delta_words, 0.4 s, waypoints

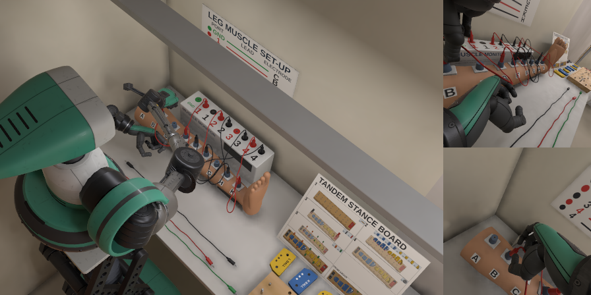R -142 1439 1206, -6 99 14, 51 -9 86, 12, tips 17 28 107, 17 66 108, 7 43 71, -10 40 65, -21 39 59. L -158 1499 1027, 35 57 -74, -91 0 -42, 11, tips 18 -28 107, 18 -66 108, 6 -43 74, -10 -40 66, -22 -39 60. Base. Camera 2420, 5 81 58, 100 -6 0

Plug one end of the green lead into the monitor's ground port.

R right 9 up 73 near 35 ccw 2 tipleft 1 close 1t500501499i500499500m499501504r500500502l500500501 L near 1 tipaway 0t500501500i500499500m500500500r500500500l500500500 B500500500
